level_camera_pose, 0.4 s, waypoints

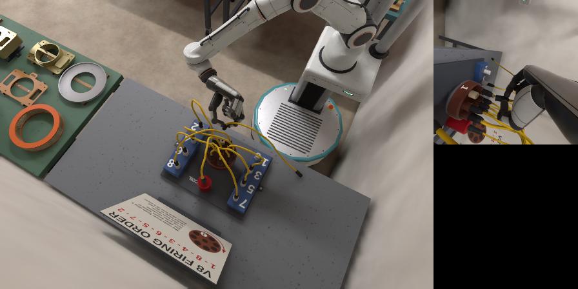R 30 921 433, -9 41 -91, 100 2 -9, 1, tips 26 50 155, 27 80 156, 9 64 89, -14 61 79, -31 60 72. Base. Camera 1129, -1 93 37, 100 1 0
R507730358491541409600502491001t500500500i500500500m500500500r500500500l500500500 B500500500

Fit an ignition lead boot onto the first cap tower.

R502740355493541409600500492000t502516492i502486492l501500500
